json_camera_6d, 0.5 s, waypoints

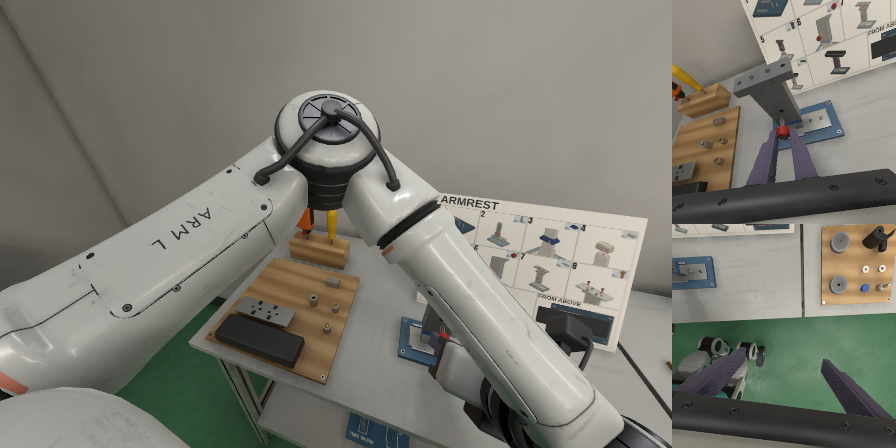R 461 212 89, 0 85 53, 87 26 -42, 128. L 190 213 394, 5 20 98, 91 38 -13, 20. Base. Head 30 32. Camera 498, 0 -85 -53
{"right": {"position": [0.461, 0.212, 0.089], "rotation": [0.495, -0.460, 0.737, 0.869, 0.262, -0.420], "gripper": 0.128}, "left": {"position": [0.190, 0.213, 0.394], "rotation": [0.401, -0.902, 0.160, 0.915, 0.384, -0.125], "gripper": 0.020}, "base": [0.000, 0.000, 0.000], "head": [0.516, 0.557]}

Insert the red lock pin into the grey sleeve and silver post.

{"right": {"position": [0.461, 0.212, 0.089], "rotation": [0.495, -0.460, 0.737, 0.869, 0.262, -0.420], "gripper": 0.128}, "left": {"position": [0.194, 0.208, 0.402], "rotation": [0.394, -0.906, 0.152, 0.917, 0.378, -0.126], "gripper": 0.000}, "base": [0.000, 0.000, 0.000], "head": [0.514, 0.558]}
